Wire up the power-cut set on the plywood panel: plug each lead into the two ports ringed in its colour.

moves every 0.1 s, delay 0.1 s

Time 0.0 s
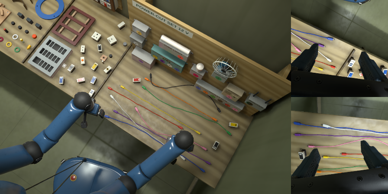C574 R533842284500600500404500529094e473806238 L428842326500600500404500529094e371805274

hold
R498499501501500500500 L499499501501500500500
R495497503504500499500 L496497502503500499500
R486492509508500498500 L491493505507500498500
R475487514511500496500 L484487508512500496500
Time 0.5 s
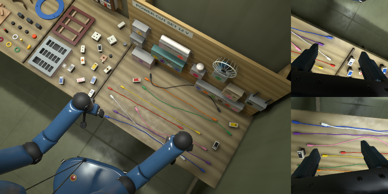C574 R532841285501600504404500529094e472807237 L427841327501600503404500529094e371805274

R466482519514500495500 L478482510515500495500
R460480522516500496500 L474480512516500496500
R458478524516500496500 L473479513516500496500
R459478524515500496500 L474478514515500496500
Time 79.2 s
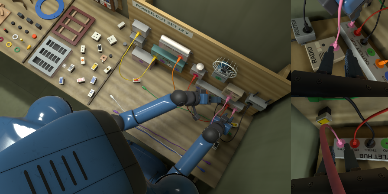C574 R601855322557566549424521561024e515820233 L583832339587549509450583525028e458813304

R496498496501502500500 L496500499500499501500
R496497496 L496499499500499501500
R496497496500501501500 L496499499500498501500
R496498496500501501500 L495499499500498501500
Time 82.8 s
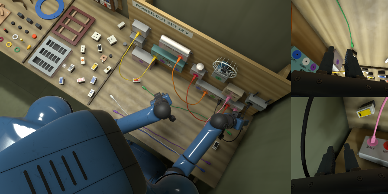C574 R618844314572568512437557553024e526819246 L510849350494585552411519458028e440819297

L474531530502486512500
R500500500499500500500 L474533531502487511500
L476531530502488510500
L478529526502490508500
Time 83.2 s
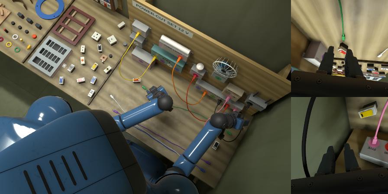C574 R618844314572568511437557553024e526819247 L499863364468580550420506440028e446817302

L484521519501493506500
L490513512500496504500
L495506505500498501500
hold
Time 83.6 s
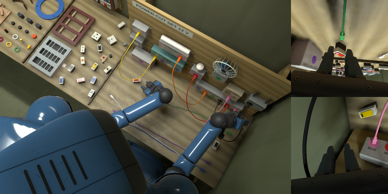C574 R618844314572568511437557553024e526819247 L492871372457577547426500433028e449816305

hold
hold
hold
hold
R495500503502502502500
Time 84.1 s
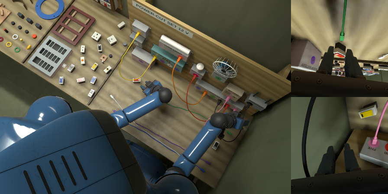C574 R618844314572568511437557553024e526819247 L492871372457577547426500433028e448816305

R489500506503503503500
R479499508505506505500
R469497507507509508500
R461494500508510510500
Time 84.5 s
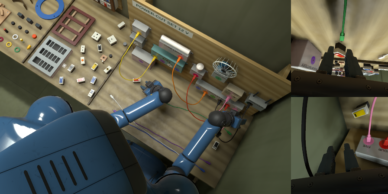C574 R611844317569572511438550561024e525819247 L492871372457577547426500433028e448816305

R456492491508510510500
R454491482508510509500
R453492477508510509500
R453496476507509509500
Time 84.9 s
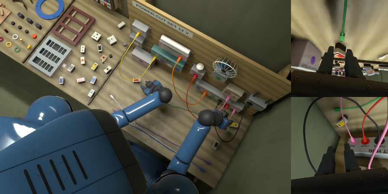C574 R592840312560579510443533575024e518820239 L492872372457577547426500433028e448816305

R453500477506508508500
R451505480505508507500
R450509484505508506500
R451515491505508506500
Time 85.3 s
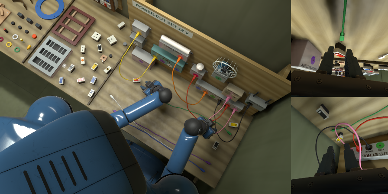C574 R570841303552585511450520584024e512820226 L492871372457577547426500433028e448816305

R452520497504507506500
R453525502504507506500
R455527507504507506500
R457529511504506506500
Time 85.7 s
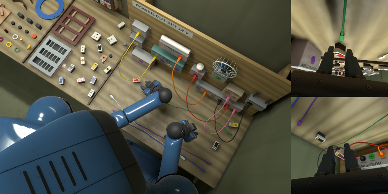C574 R550850303547588512459510591024e514819220 L492871372457577548426500433028e448816305

R459531514504505505500
R462530516504505505500
R466527515503504504500
R476520512502503503500
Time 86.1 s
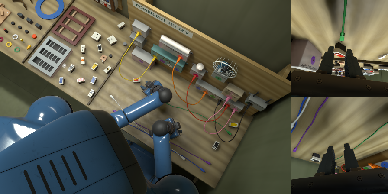C574 R533862309542590513466502594024e517820224 L492871372457577547426500433028e448816305

R485513507
R493506503501500502500
hold
R500500500
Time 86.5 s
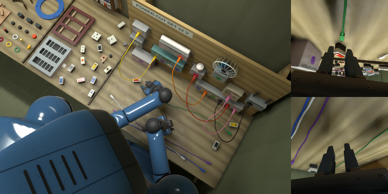C574 R527867312540591513468500595024e517820225 L492871372457577547426500433028e448816305

hold
L500501500
L500505501
L500509500
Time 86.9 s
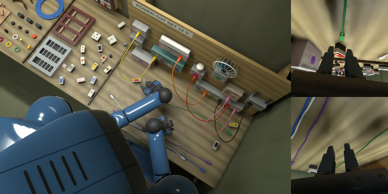C574 R527867312540591514468500595024e517820225 L492872372457577547426500433028e448816305

L500516500500500501500
L500520500
L500517500
L500512500
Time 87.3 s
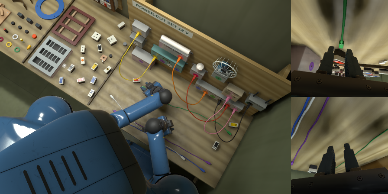C574 R527867312540591514468500595024e517820225 L492879372456576548426500433028e450815306

hold
L500501499
hold
L500500500500501500472
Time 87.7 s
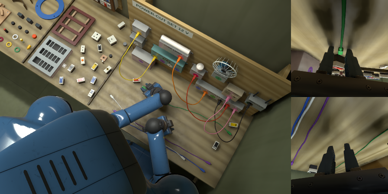C574 R527867312540591514468500595024e517820225 L492881372456576547426500433028e451815306

hold
L500500500500500500500
hold
hold
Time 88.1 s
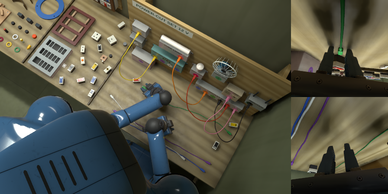C574 R527867312540591514468500595024e517820225 L492881372457576548426500433023e451815306

hold
hold
hold
L500498500
L500493500
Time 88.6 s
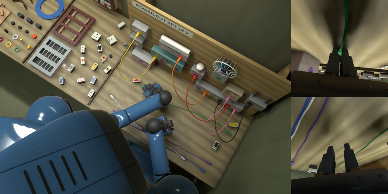C574 R527867312540591514468500595024e517820225 L492881372457576548426500433010e451815306

L497487499500499500500
L484482494500494500500
L470481488501488501500
L458485484501486502500
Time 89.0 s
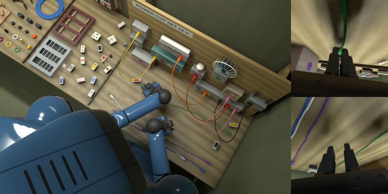C574 R527867312540591514468500595024e517820225 L490876371455577546428500430010e448816305

L451489482501487502500
L447491483502487501500
L447491485502486501500
L447492488501486502500
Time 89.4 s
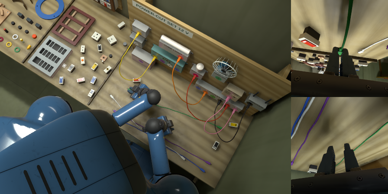C574 R527867312540591514468500595024e517820225 L469871364446575538444501417010e435819298

L447492492501485501500
L447490496501484500500
L447489500500484500500
L448488504499484500500
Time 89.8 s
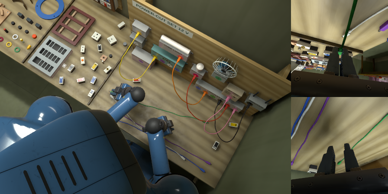C574 R527867312540591514468500595024e517820225 L443866360438575523467502406010e422820289

L449487506499485499500
L450485508499486499500
L450485508499487500500
L452485508500488500500
